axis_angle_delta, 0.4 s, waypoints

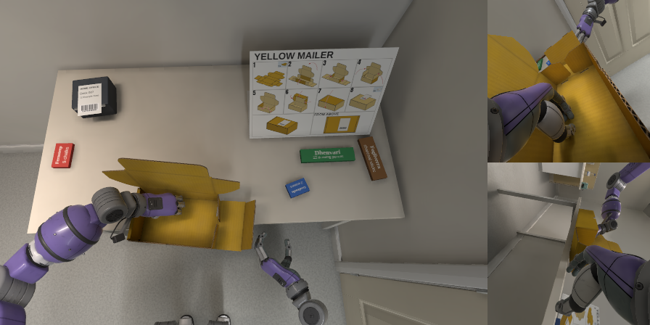R 422 -294 811, 91 -10 -40, 17 98 13, 60, tips 15 9 125, 21 84 126, 4 84 125, -12 84 121. L 511 30 816, 6 1 -100, -16 99 0, 11, tips 15 -35 122, 21 -59 123, 4 -63 124, -12 -66 122. Base. Camera 369 -189 1721, 32 -1 -95, 0 -100 1

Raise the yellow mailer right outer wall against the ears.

right position: 0.0 3.4 -6.0; rotation: -0.06 -1.00 -0.02 2.0; gripper: 6.0; thumb: 0.0 0.1 0.0; index: 0.0 0.0 0.0; middle: 0.0 0.0 0.0; ring: 0.0 0.0 0.0
left position: -0.1 0.3 -1.4; rotation: 0.84 0.55 -0.02 0.8; gripper: 2.0; thumb: 0.1 0.6 0.2; index: 0.0 -0.6 0.2; middle: 0.0 -0.1 0.0; ring: 0.0 0.1 0.0
base: 0.0 0.0 0.0
